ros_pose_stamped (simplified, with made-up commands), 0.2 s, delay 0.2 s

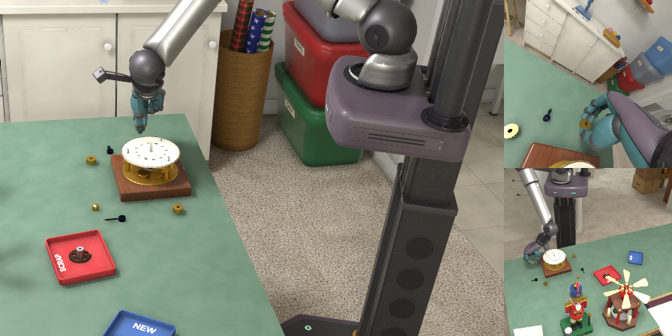R 576 -119 78, 0 0 -100, 18 -98 0, 14, tips 15 32 123, 24 61 125, 6 62 125, -10 40 60, -21 40 54. Base. Camera 260 1416 977, 2 -84 -54, -99 -9 11
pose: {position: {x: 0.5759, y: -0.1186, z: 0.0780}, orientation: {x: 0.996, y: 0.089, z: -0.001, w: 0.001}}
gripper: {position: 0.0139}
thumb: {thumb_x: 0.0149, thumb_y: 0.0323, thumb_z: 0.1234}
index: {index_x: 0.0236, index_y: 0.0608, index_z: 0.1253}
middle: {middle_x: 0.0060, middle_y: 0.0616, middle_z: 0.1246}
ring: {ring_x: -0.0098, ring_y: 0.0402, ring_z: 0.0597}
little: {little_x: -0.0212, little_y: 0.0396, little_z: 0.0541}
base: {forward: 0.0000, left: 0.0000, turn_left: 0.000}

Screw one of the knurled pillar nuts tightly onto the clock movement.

pose: {position: {x: 0.5602, y: -0.1044, z: 0.1021}, orientation: {x: 0.901, y: 0.433, z: 0.001, w: -0.001}}
gripper: {position: 0.0000}
thumb: {thumb_x: 0.0169, thumb_y: 0.0471, thumb_z: 0.1185}
index: {index_x: 0.0219, index_y: 0.0519, index_z: 0.1224}
middle: {middle_x: 0.0057, middle_y: 0.0557, middle_z: 0.1221}
ring: {ring_x: -0.0098, ring_y: 0.0412, ring_z: 0.0569}
little: {little_x: -0.0212, little_y: 0.0406, little_z: 0.0524}
